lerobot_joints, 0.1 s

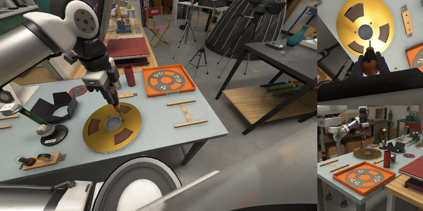R joints -75 112 56 122 53 104 -125, 558 30 183, 1 1 -100, 92 -40 1, 31. Torso joints 526. Base. Camera 241 -28 454, 61 -23 -76, -36 -93 0
{"j1.pos": -75.2, "j2.pos": 112.2, "j3.pos": 56.3, "j4.pos": 122.1, "j5.pos": 53.0, "j6.pos": 103.6, "j7.pos": -124.8, "grip.pos": 29, "t1.pos": 525.9, "forward.pos": 0.0, "left.pos": 0.0, "turn_left.pos": 0.0}

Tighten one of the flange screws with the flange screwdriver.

{"j1.pos": -72.7, "j2.pos": 107.6, "j3.pos": 55.0, "j4.pos": 122.8, "j5.pos": 55.4, "j6.pos": 106.9, "j7.pos": -98.4, "grip.pos": 20, "t1.pos": 526.9, "forward.pos": -0.1, "left.pos": -0.1, "turn_left.pos": 0.0}
